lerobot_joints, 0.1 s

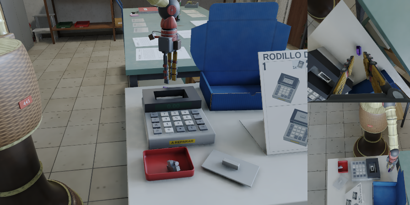R joints -28 42 35 57 0 45 44, 658 339 75, 1 0 -100, 26 97 1, 32. Torso joints 315. Camera 880 -623 489, -26 84 -48, 96 28 -2
{"j1.pos": -28.4, "j2.pos": 42.5, "j3.pos": 35.4, "j4.pos": 56.5, "j5.pos": -0.2, "j6.pos": 44.5, "j7.pos": 43.5, "grip.pos": 24, "t1.pos": 315.1}

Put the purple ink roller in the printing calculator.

{"j1.pos": -29.2, "j2.pos": 42.5, "j3.pos": 36.4, "j4.pos": 57.3, "j5.pos": -0.3, "j6.pos": 42.8, "j7.pos": 44.3, "grip.pos": 24, "t1.pos": 315.1}
